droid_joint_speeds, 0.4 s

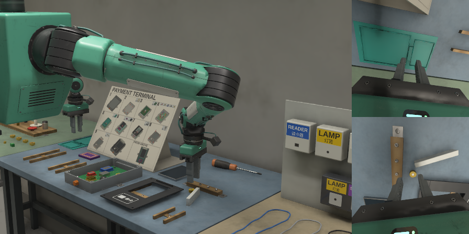R joints 70 56 -102 106 -110 66 -49, 505 -303 54, 1 0 -100, -97 -26 -1, 36. L joints 63 63 -87 90 77 -69 -62, 561 456 68, 0 1 -100, -100 0 0, 23. Torso joints 784. Base. Camera -654 -1344 638, 70 68 -23, 70 -72 0

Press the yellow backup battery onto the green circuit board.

[-0.07, -0.05, -0.07, -0.06, -0.07, -0.10, -0.50, 0.67, 0.00, 0.00, 0.00, 0.00, 0.00, 0.00, 0.00, 0.79, 0.000, 0.000, 0.000, 0.000]
